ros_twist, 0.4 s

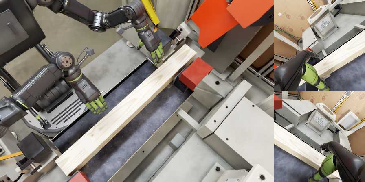R 428 119 746, 1 1 -100, 100 -1 1, 96, tips 15 -12 123, 21 106 124, 4 106 125, -13 106 122, -27 102 103. L 431 439 746, 0 1 -100, -100 0 0, 96, tips 15 12 123, 21 -106 124, 4 -106 125, -12 -107 122, -28 -105 102. Camera 764 6 1526, -28 31 -91, 71 70 2

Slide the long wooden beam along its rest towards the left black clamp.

finished: true
